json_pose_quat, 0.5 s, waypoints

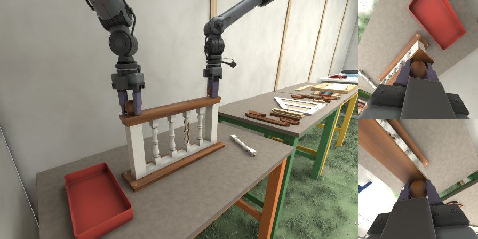R 441 -130 284, 0 0 -100, 87 -50 0, 41. L 442 290 285, 0 0 -100, 85 52 0, 41. Base. Camera -111 524 451, 74 -59 -33, -63 -78 -2
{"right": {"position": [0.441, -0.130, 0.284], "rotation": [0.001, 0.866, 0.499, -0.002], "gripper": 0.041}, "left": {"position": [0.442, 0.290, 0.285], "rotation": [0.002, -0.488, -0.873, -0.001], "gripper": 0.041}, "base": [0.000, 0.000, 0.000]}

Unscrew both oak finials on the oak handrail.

{"right": {"position": [0.441, -0.130, 0.285], "rotation": [0.001, 0.477, 0.879, 0.000], "gripper": 0.031}, "left": {"rotation": [-0.002, 0.038, -0.999, -0.002], "gripper": 0.001}}
